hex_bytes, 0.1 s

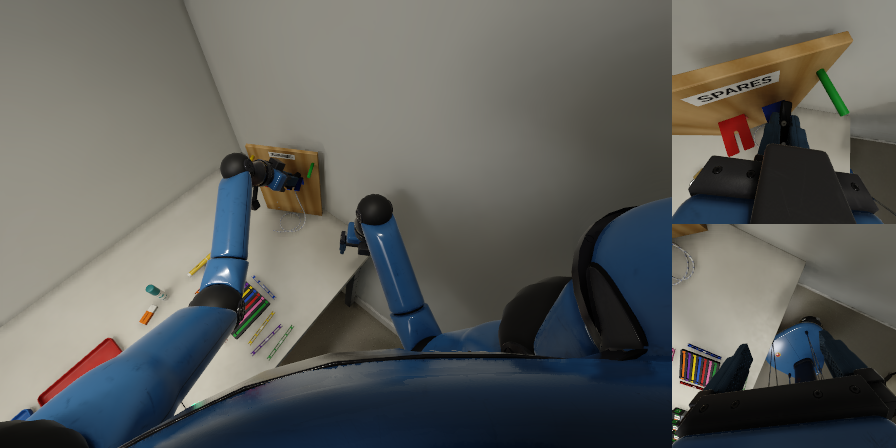R 71 730 352, -5 100 6, 99 6 -11, 94. L -139 672 566, 42 76 50, 77 0 -64, 15. Camera 931, 0 86 52, 100 0 0

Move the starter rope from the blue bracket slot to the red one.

8008008008008008000007C982A7BD8248017D6FF3
